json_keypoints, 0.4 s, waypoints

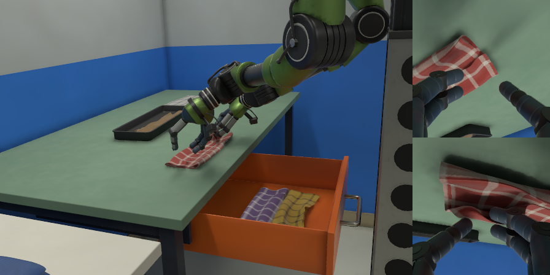R 459 -205 839, 70 17 -69, -39 91 -17, 20, tips 0 -19 145, 12 18 146, -12 18 146. L 445 56 864, 45 -8 -89, 59 77 23, 42, tips 0 30 146, 12 -29 147, -12 -29 147. Base. Camera -48 1023 1204, 39 -88 -28, -92 -39 -5
{"right": {"points": [375.3, -225.3, 922.5, 466.9, -222.9, 842.5, 451.3, -186.3, 835.8], "thumb": [0.0, -19.3, 145.5], "index": [11.5, 18.4, 146.3], "middle": [-11.5, 18.0, 146.3]}, "left": {"points": [391.1, 65.1, 970.6, 463.6, 80.0, 871.1, 426.8, 32.0, 856.5], "thumb": [0.0, 30.4, 145.8], "index": [11.5, -29.1, 146.8], "middle": [-11.5, -28.8, 146.8]}, "base": [0.0, 0.0, 0.000]}

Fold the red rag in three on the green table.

{"right": {"points": [355.8, -232.1, 928.6, 442.3, -230.0, 842.7, 425.0, -191.8, 836.7], "thumb": [0.0, -21.2, 145.6], "index": [11.5, 18.9, 146.2], "middle": [-11.5, 18.6, 146.5]}, "left": {"points": [438.3, 62.1, 980.7, 487.4, 73.3, 867.4, 432.5, 45.3, 858.0], "thumb": [0.0, 30.5, 145.8], "index": [11.5, -29.1, 147.0], "middle": [-11.5, -29.2, 146.9]}, "base": [0.0, -0.2, 0.000]}
